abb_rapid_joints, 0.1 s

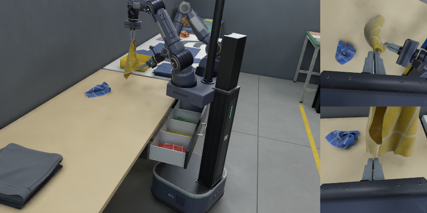R joints -35 55 4 120 30 -45 -32, 460 101 955, 72 38 -58, 46 -89 0, 2. L joints -17 37 4 67 -21 84 -31, 538 111 1148, 0 0 -100, -82 -57 0, 3. Torso joints 580. Base. Camera -880 1708 1633, 52 -74 -42, -79 -61 8
T_ROB_R: MoveAbsJ [-34.6,55.2,4.5,120.2,30.0,-45.3,-31.7], vmax, fine, tool0;
T_ROB_R: g_MoveTo 1.9;
T_ROB_L: MoveAbsJ [-17.1,36.6,4.1,67.4,-21.2,83.9,-31.0], vmax, fine, tool0;
T_ROB_L: g_MoveTo 2.7;
Set_torso [580.0];
Set_base [0.0,0.0,0.0];

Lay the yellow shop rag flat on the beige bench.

T_ROB_R: MoveAbsJ [-37.7,52.5,3.4,120.3,37.0,-40.1,-35.3], vmax, fine, tool0;
T_ROB_R: g_MoveTo 0.4;
T_ROB_L: MoveAbsJ [-17.8,36.4,2.3,67.9,-20.2,83.3,-23.4], vmax, fine, tool0;
T_ROB_L: g_MoveTo 4.9;
